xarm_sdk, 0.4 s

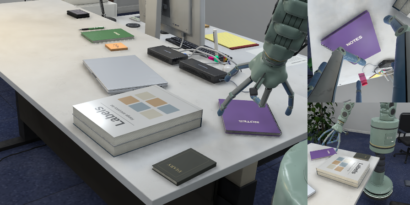R 108 -611 77, 9 -54 -84, 17 -82 54, 134, tips 0 20 176, 93 -30 192, 59 81 192, -59 81 192, -93 -30 192. Camera 262 475 547, 10 -90 -41, -99 -13 4
arm.set_servo_cartesian([107.5, -611.0, 76.7, 147.0, 1.0, 11.2])
arm.set_gripper_position(625)
arm.move_thumb(0.0, 19.6, 175.5)
arm.move_index(92.9, -30.2, 191.6)
arm.move_middle(58.8, 80.9, 191.5)
arm.move_ring(-58.8, 80.9, 191.5)
arm.move_little(-92.8, -30.2, 191.6)

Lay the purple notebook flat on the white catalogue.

arm.set_servo_cartesian([99.9, -616.0, 74.3, 146.2, 0.0, 9.0])
arm.move_thumb(0.0, 19.5, 175.5)
arm.move_index(93.0, -29.9, 191.6)
arm.move_middle(58.7, 80.8, 191.6)
arm.move_ring(-58.7, 80.8, 191.6)
arm.move_little(-93.0, -29.9, 191.6)
